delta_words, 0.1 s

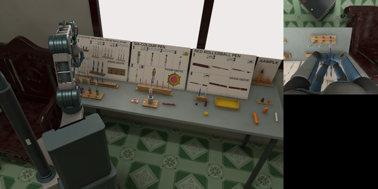R -426 929 1304, 0 100 0, -53 0 85, 0, tips 0 -8 157, 7 0 158, 0 8 158, -10 0 158. Base. Camera 1181, 0 68 74, 100 1 0

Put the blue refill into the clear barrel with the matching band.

R left 1 down 19 near 1t500511494i482501489m498479487r520501488 B500500500
